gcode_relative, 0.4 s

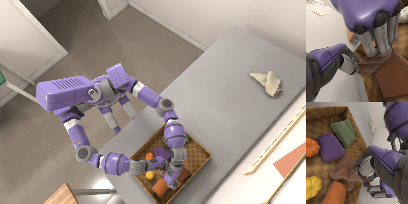R 617 165 128, 46 9 -88, -31 95 -7, 1, tips 17 42 123, 20 59 125, 4 56 124, -13 53 122. L 712 192 129, 38 6 -92, -30 95 -6, 0, tips 15 -43 122, 23 -58 126, 4 -57 125, -13 -52 122. Base. Camera 795 267 1311, -46 3 -89, 43 88 -19

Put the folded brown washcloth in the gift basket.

T1 G91 G1 X-8.7 Y29.3 Z-26.0 A-6.1 B-2.2 C0.2 S0.0
T1 M100 (thumb) -0.5 1.1 -0.4
T1 M100 (index) -0.3 -1.6 -0.8
T2 G91 G1 X-8.6 Y29.9 Z-27.2 A-6.4 B-1.9 C0.1 S0.0
